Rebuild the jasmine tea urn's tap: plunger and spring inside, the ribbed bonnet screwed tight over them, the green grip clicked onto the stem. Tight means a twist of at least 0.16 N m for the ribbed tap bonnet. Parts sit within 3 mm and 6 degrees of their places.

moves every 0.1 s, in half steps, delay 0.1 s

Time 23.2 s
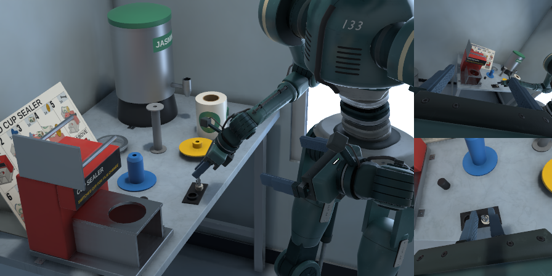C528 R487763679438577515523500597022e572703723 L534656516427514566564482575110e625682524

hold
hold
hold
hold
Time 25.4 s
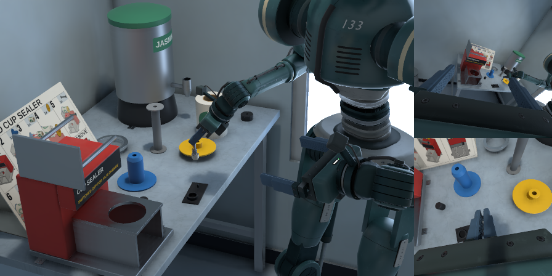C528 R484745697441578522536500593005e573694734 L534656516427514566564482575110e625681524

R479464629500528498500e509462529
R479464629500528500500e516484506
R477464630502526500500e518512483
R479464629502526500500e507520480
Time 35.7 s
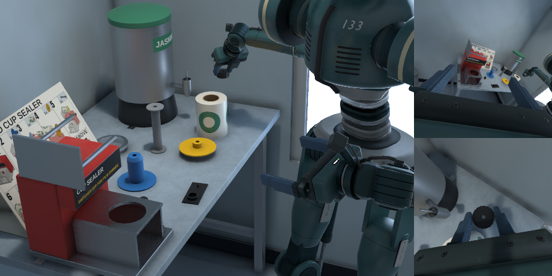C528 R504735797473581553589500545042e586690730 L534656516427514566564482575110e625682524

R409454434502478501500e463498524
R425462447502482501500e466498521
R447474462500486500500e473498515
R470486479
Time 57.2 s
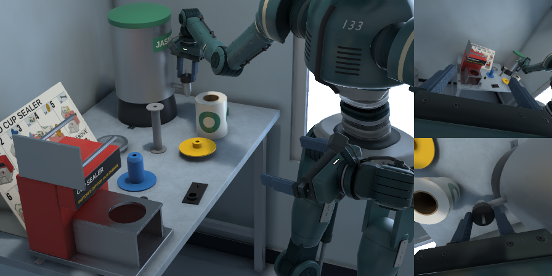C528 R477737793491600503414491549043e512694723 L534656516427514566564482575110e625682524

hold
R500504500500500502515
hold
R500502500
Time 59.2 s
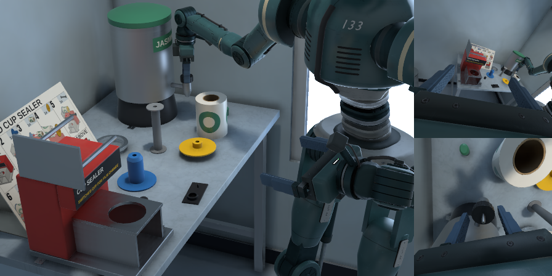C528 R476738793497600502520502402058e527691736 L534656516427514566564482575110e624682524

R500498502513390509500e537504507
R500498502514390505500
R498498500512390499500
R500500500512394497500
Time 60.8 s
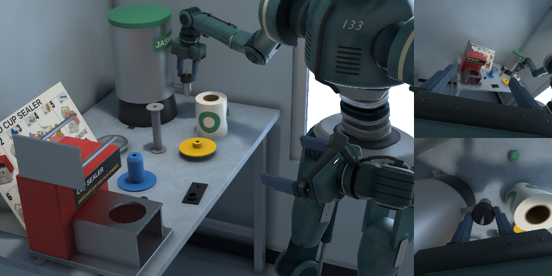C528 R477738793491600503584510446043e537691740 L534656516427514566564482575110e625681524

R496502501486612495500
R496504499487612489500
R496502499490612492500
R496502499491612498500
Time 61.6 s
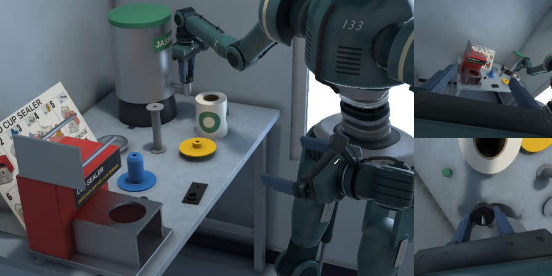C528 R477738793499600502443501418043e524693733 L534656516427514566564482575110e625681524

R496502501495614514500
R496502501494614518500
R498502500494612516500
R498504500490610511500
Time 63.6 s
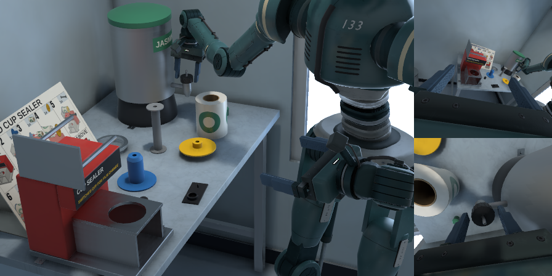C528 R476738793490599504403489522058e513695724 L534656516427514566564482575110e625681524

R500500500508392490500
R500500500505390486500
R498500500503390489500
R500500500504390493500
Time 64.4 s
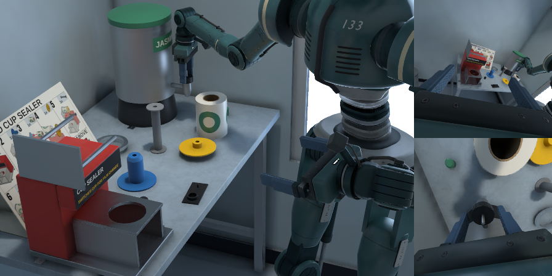C528 R477738793498600501480500402058e524692734 L534656516427514566564482575110e625681524

R500500500510390506500
R500500502513392511500
R502500501513390509500
R500498500514390505500
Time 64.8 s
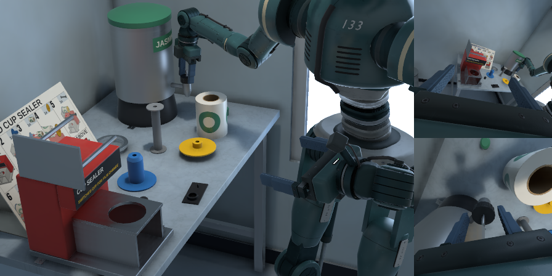C528 R476738793492600503556507418058e532692737 L534656516427514566564482575110e625682524

R498498500512392499500e522488515
R498498500512394497500
R498498500512404497500
R500500500510420498474
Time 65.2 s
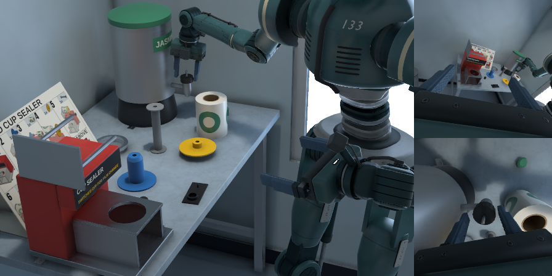C528 R476738793490599503598510482058e537690741 L534656516427514566564482575110e625682524

R500500500506454499500
R500500500502484500500
hold
hold
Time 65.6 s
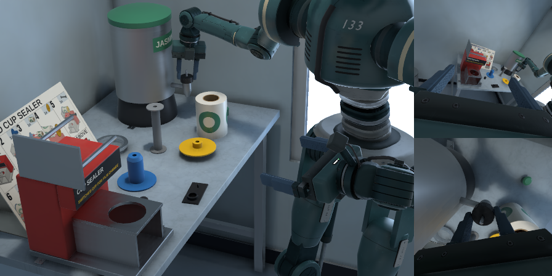C528 R477738793491599503599509511043e540688743 L534656516427514566564482575110e624682524

hold
R498500500499506502500
R498500500497532503500
R498500499493564504500
R498500499489590505500
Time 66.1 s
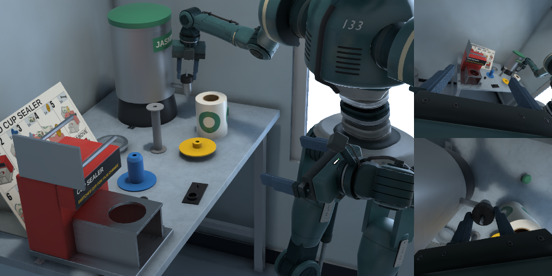C528 R477738793491600503600509502043e539688742 L534656516427514566564482575110e625682524

R498500499487606505500e476522477
R498502500486614503500
R496502501486614501500
R496502499486614495500
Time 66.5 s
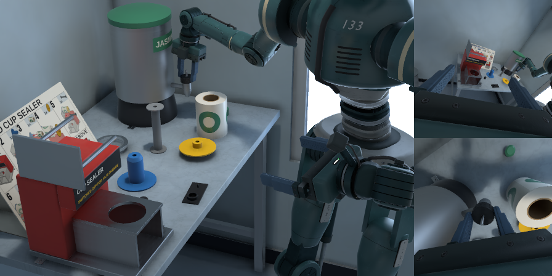C528 R477738793491600503576509436043e535692738 L534656516427514566564482575110e625682524

R496502499487616489500
R496502499488616493500
R496500501491616498500
R496500501494616501500
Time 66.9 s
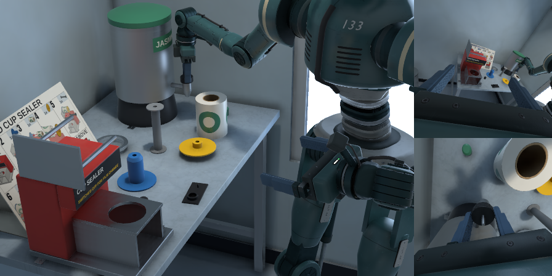C528 R477738793498600501495501400042e526692735 L534656516427514566564482575110e625682524

R496500501494616501500
R496500501493614506500e469506475
R498502500494614510500
R498502500494616516500
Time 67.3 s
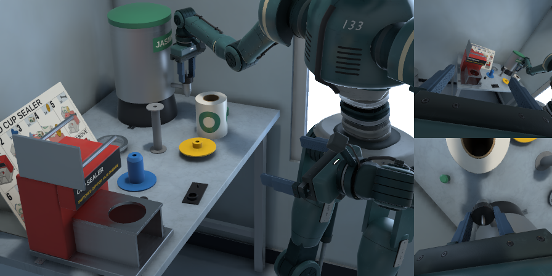C528 R477738793499600502430500428042e521693732 L534656516427514566564482575110e625682524

R498500500494614518500
R498500500493602514500
R500502500492586508500
R500502498493552506500
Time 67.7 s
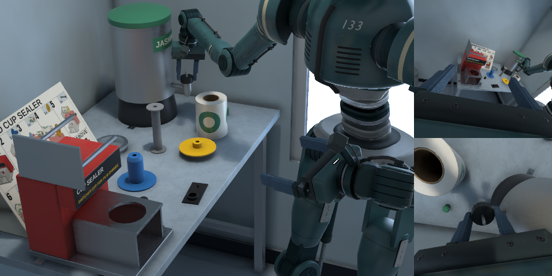C528 R477738793491600504401491505044e515695725 L534656516427514566564482575110e625682524

R500502500497520503500
hold
hold
hold
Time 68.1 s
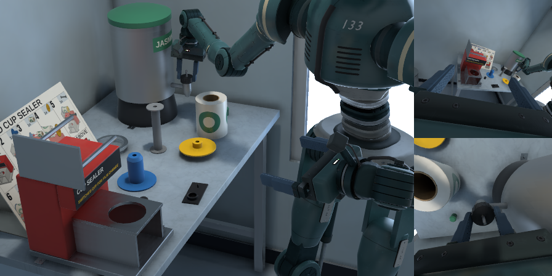C528 R477738793490599503403490520043e515695724 L534656516427514566564482575110e625682524

Re481496488
Re464490480
R498504499e457484478
Re460480479
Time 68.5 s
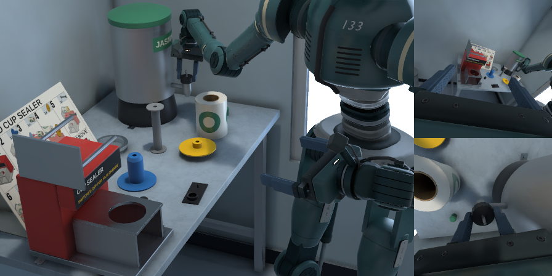C528 R477738793490599503403490520043e511694723 L534656516427514566564482575110e624682524

Re460478481
Re467480486
R500504498
hold
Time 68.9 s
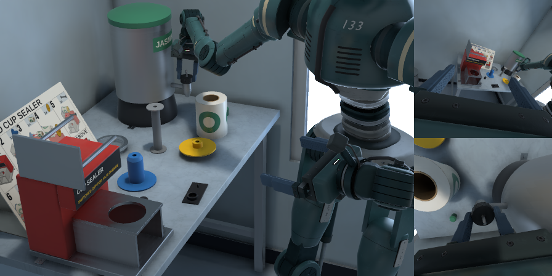C528 R477738793490599503403489521042e503690719 L534656516427514566564482575110e625682524

hold
R499508496500502500516
R499504494498504500500
R507476496
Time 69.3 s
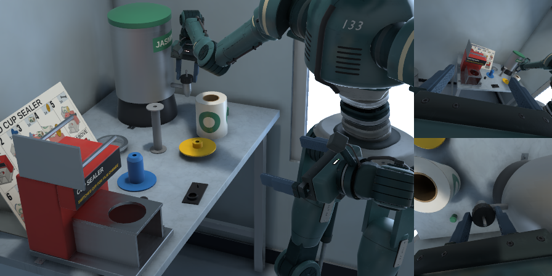C528 R477739793490599503403490521052e502690719 L534656516427514566564482575110e625682524

R520444497501506504492
R542422504504524507500
R565418511503544512500
R579424519502560516500
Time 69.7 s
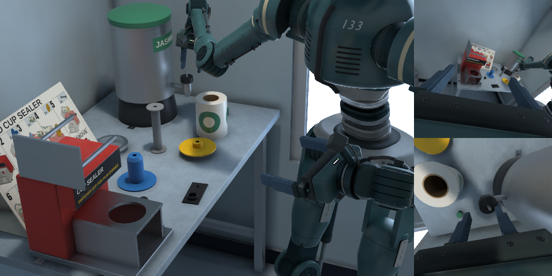C528 R483726793487599506407485533048e501690717 L534656516427514566564482575110e625682524

R582438523501570518500
R576462522499574521500
R565490519498574525500
R553522513497572528500
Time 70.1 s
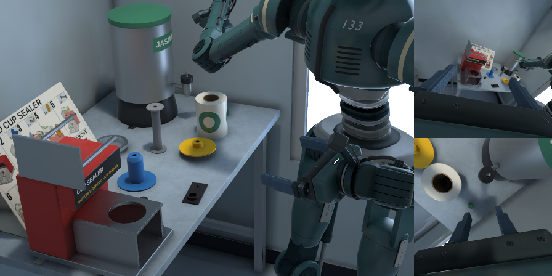C528 R499716797477596516437473573048e499687718 L534656516427514566564482575110e625682524

R542544512497572528500
R530566511493570529500
R523582509491568531500
R517596508490566533500
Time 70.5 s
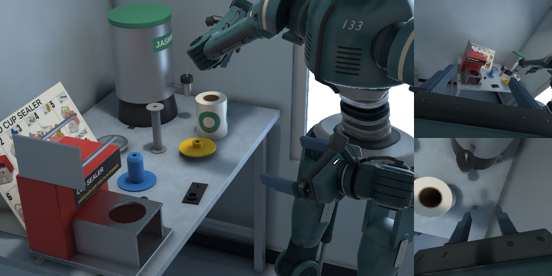C528 R507726800468591526488468594048e495684716 L534656516427514566564482575110e625682524

R512604507490566535500e509514494
R510598506490558533500e548576471
R512588505491550531500e580608457
R514584505489548532500e591600459
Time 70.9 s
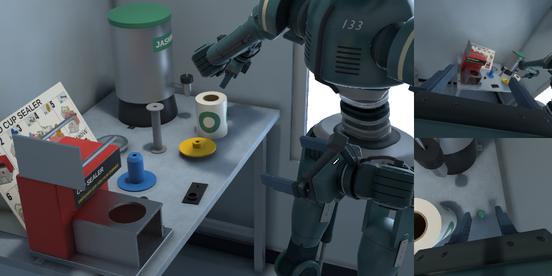C528 R509747801460584536537479591048e498689714 L534656516427514566564482575110e625681524

R512586507490548533500e587576468
R510584506489542530500e577556479
R504568507493528520500e555534490
R496550509497514511500e541520500
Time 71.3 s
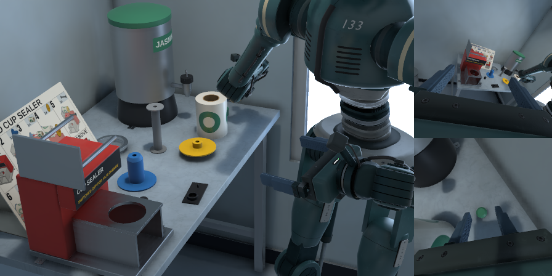C528 R511764802455578543566497575048e516706707 L534656516427514566564482575110e625681524

R492542508500506506500e536516505
R492534508e532510504
Re517506504
R498504500500500500500
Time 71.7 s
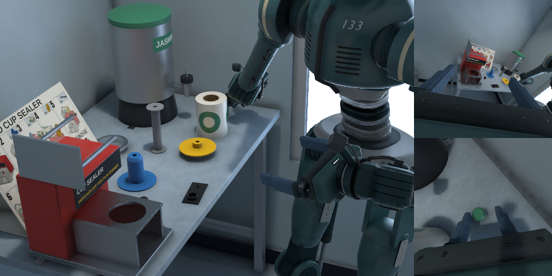C528 R509773804453577544569500572048e524709708 L534656516427514566564482575110e625681524

hold
R500500500
R498502500
R492504500e505502497
R487506497e507504494
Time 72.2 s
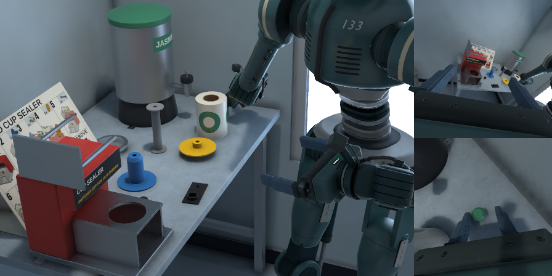C528 R509773804453577544569500572048e524709708 L534656516427514566564482575110e625682524

R486508495e509506494
R488506495e507504494
R493504498
hold
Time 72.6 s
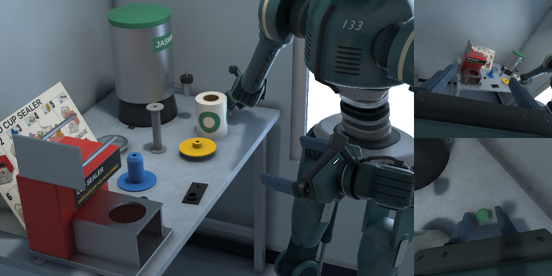C528 R506774803453577544569500572048e526710707 L534656516427514566564482575110e625681524

hold
R500500500500500500460
R500500500500500500460
R500500500500500500460
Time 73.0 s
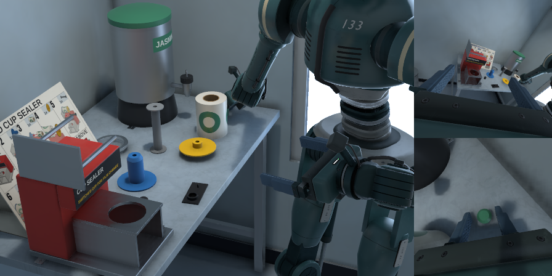C528 R506774803453577544569500572044e526710707 L534656516427514566564482575110e625681524

R500500500500500500465
hold
hold
R500488500
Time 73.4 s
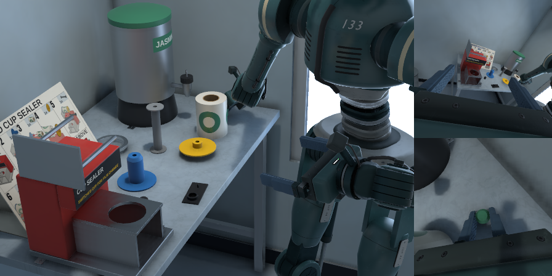C528 R506774803453577544569500572025e526710707 L534656516427514566564482575110e625681524

R500460500e511510487
R500438500e524514482
R500434500e527514485
R500448500e521508493
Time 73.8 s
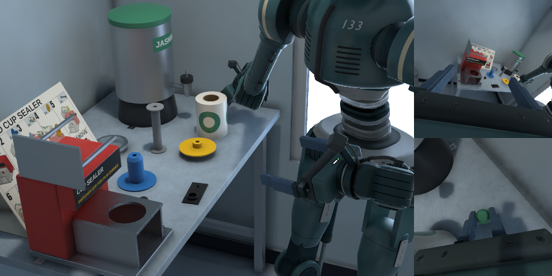C528 R506767803454577544569500572025e528712705 L534656516427514566564482575110e624682524

R500474500e512504497
hold
hold
hold
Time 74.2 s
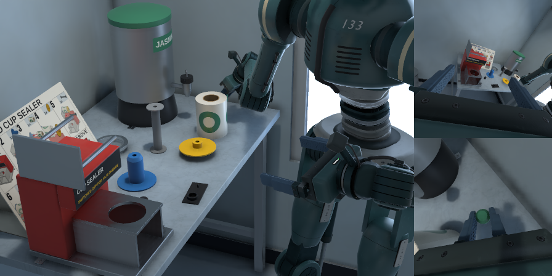C528 R506761803454577544569500572025e531713704 L534656516427514566564482575110e625681524

hold
R496468499e514506497
R491434496e515506494
R483404492500498500500
R476390485
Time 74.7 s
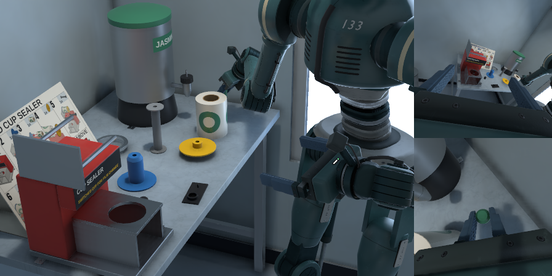C528 R505754802454577545570500572025e532714703 L534656516427514566564482575110e625682524

R461386477
R449394468
R431416455
R421442448
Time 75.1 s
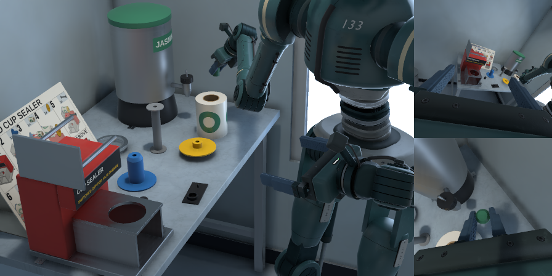C528 R498731798454577545569500572025e526712702 L534656516427514566564482575110e625681524

R427470455
R446490464
R470498481
hold
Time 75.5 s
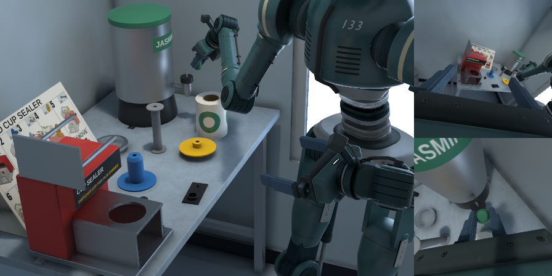C528 R483723788454577545569500572025e517710694 L534656516427514566564482575110e625681524

R498500500
R500502500500498500500
hold
hold
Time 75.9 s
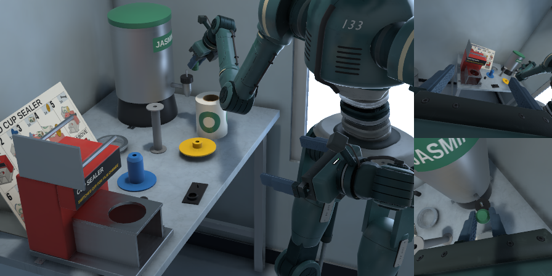C528 R482723788453577544569500573025e517710695 L534656516427514566564482575110e625681524

hold
hold
hold
R500502500
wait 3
R486500510
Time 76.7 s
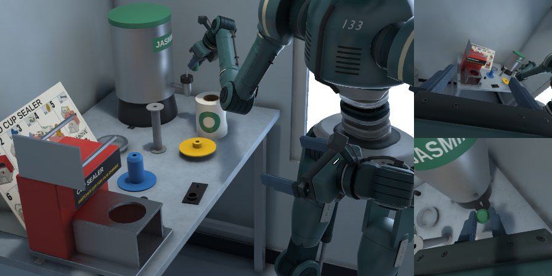C528 R482723788453577544569500573025e518710695 L534656516427514566564482575110e625681524

R472502521
R465502525
R469500522
R477500516
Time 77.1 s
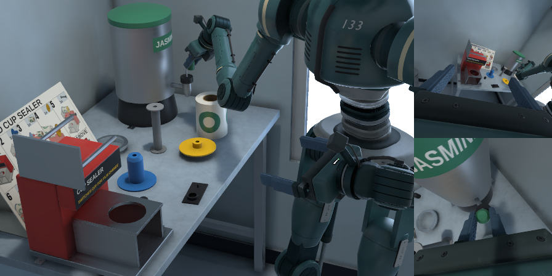C528 R478724791454577544569500573025e515709698 L534656516427514566564482575110e625681524

R486502510
R493508504
R499514502
R500516500
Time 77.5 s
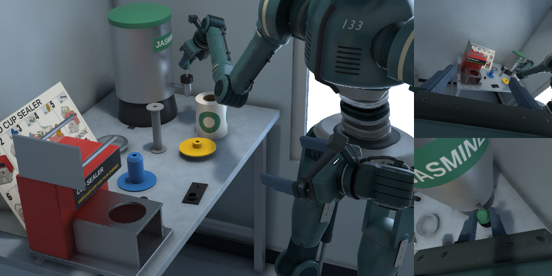C528 R474724794454577544569500573025e514707700 L534656516427514566564482575110e625681524

R502514500
R502508500
hold
hold
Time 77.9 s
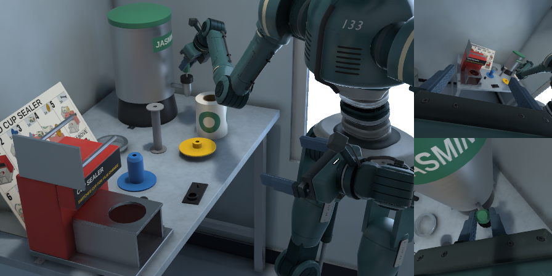C528 R475727794453577544569500573025e514708699 L534656516427514566564482575110e625681524

R500508500
R500516500
R500518500
R500516500
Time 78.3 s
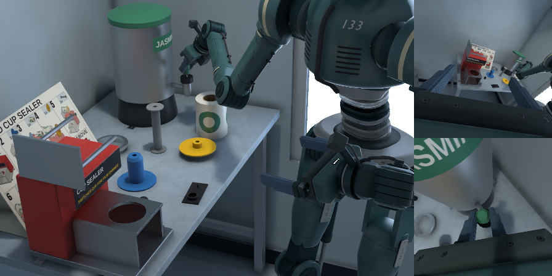C528 R475729794453576545569500573025e515708699 L534656516427514566564482575110e625681524

R498518500
hold
R500516498
R503516495
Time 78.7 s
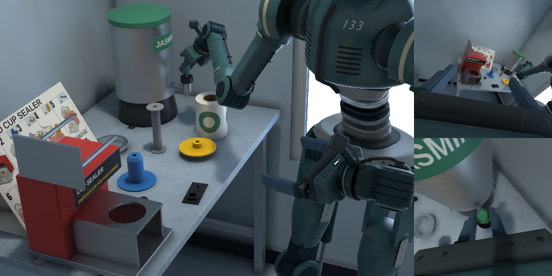C528 R474729794453576545569499573025e515708698 L534656516427514566564482575110e625681524

R501516496
hold
hold
R500518498496500499500
R498520499
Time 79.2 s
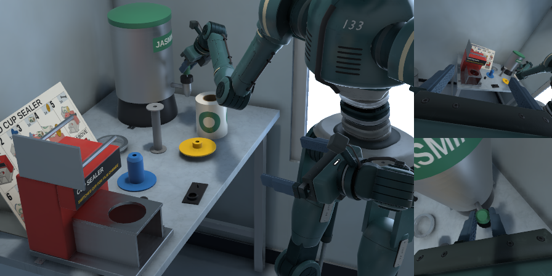C528 R475729794453575545569499573025e515708698 L534656516427514566564482575110e625681524

hold
R496522499
R500520498
R501520496
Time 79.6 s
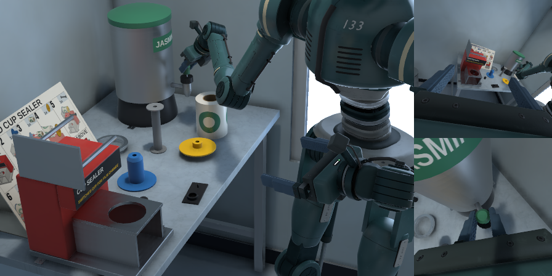C528 R474729794452575546569500572025e515708698 L534656516427514566564482575110e625681524

hold
hold
hold
R499514496
R499506496e503502503
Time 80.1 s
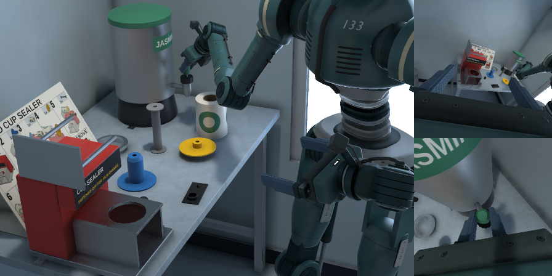C528 R475729794452575546569500572025e515708698 L534656516427514566564482575110e625681524

R498498499e501500506
R498490499e500498506
hold
R500492498
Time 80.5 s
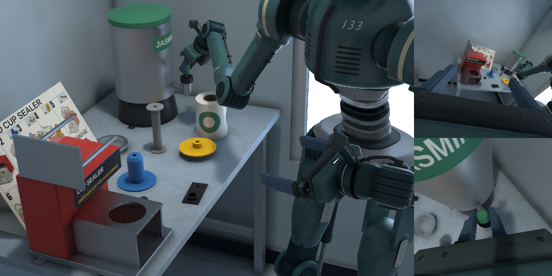C528 R475729794453577544569500572025e515708699 L534656516427514566564482575110e624682524

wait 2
R500498498
R500502498500500502521
R500504498
hold
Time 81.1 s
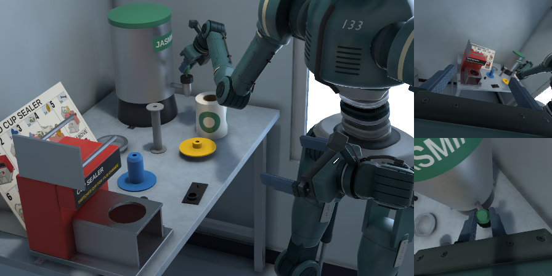C528 R474729794453577544569500572027e515708699 L534656516427514566564482575110e625681524

hold
hold
hold
R502498500
R510480491
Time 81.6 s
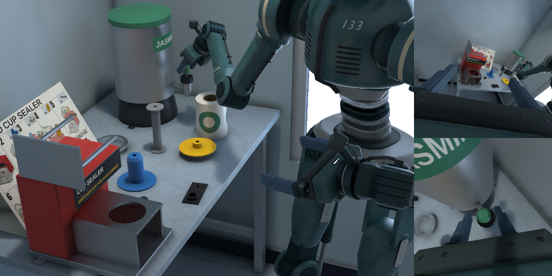C528 R474729794453576544569501573046e515708699 L534656516427514566564482575110e625682524

R522460480500500500534
R531438469
R537424466
R538418464e500500502
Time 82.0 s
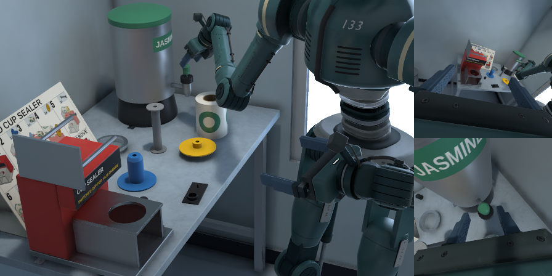C528 R479719789453576544569501572059e515709697 L534656516427514566564482575110e625682524

R537424466500500498500
R530438472
R520456481
R510478489
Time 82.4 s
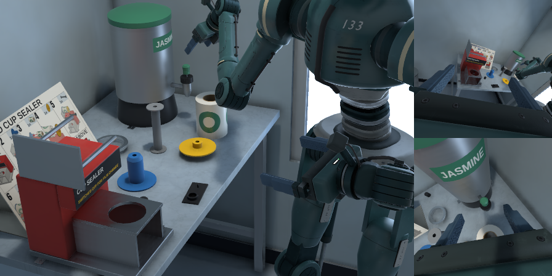C528 R487704782454577544569500572080e514708698 L534656516427514566564482575110e625682524

R503492497
hold
hold
hold
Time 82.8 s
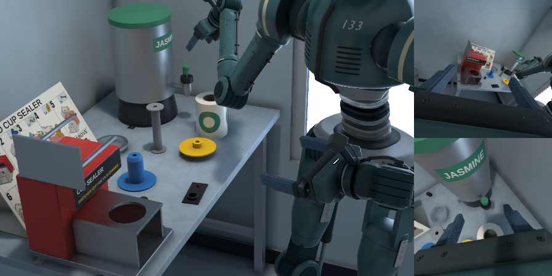C528 R487703781454577544569500572080e514708698 L534656516427514566564482575110e625682524

hold
hold
hold
hold
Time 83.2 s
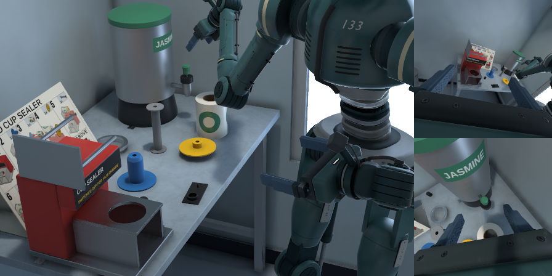C528 R487703781454577544569500572080e514708698 L534656516427514566564482575110e625682524

hold
